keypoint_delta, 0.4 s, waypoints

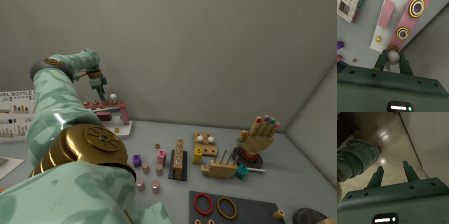R 416 420 -274, -1 100 0, 89 0 -46, 54. L -381 323 630, 3 100 0, -31 1 95, 34. Base. Head 58 34. Camera 564, 0 56 83, 100 0 0

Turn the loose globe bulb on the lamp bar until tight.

R500500499501501500501501500 L500499500524500469476502533 B500500500 E499500
